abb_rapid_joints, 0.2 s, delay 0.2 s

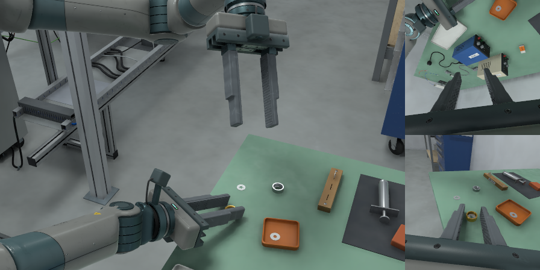R joints 72 -9 -115 74 -22 -17 -73, 583 387 20, 30 88 -36, 95 -32 0, 35. L joints 49 59 -21 105 92 -81 1, 645 345 277, 45 -57 -69, 60 76 -24, 52. Torso joints 691. Camera 931 -216 691, -46 67 -58, 83 56 -1
T_ROB_R: MoveAbsJ [72.2,-8.9,-114.6,73.6,-22.1,-17.1,-73.0], vmax, fine, tool0;
T_ROB_R: g_MoveTo 35.1;
T_ROB_L: MoveAbsJ [48.5,58.9,-21.2,105.2,92.1,-80.6,0.6], vmax, fine, tool0;
T_ROB_L: g_MoveTo 51.7;
Set_torso [690.7];

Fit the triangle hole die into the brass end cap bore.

T_ROB_R: MoveAbsJ [74.8,-7.7,-115.5,77.6,-20.1,-19.0,-72.9], vmax, fine, tool0;
